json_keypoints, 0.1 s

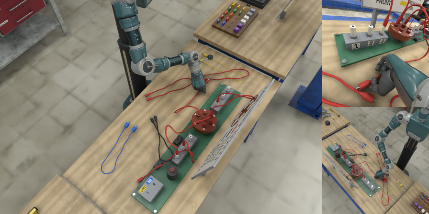R 467 -58 802, 22 25 -94, 55 -83 -9, 12, tips 17 28 105, 18 66 108, 6 44 74, -10 40 66, -21 39 59. Base. Camera 781 -1017 2181, -30 44 -85, 87 49 -5
{"arm": {"points": [440.8, -88.0, 915.0, 457.9, -44.7, 803.2, 475.9, -71.5, 800.3], "thumb": [17.3, 27.5, 105.5], "index": [17.8, 65.7, 108.2], "middle": [6.5, 44.0, 73.8], "ring": [-9.6, 40.0, 66.4], "little": [-21.5, 38.8, 59.3]}, "base": [0.0, 0.0, 0.000]}

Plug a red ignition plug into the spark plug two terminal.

{"arm": {"points": [438.8, -83.5, 915.3, 459.1, -41.8, 803.4, 474.1, -70.9, 800.1], "thumb": [17.5, 27.0, 105.3], "index": [17.8, 65.8, 108.3], "middle": [6.5, 44.0, 73.9], "little": [-21.3, 39.3, 59.2]}, "base": [0.1, 0.0, 0.000]}
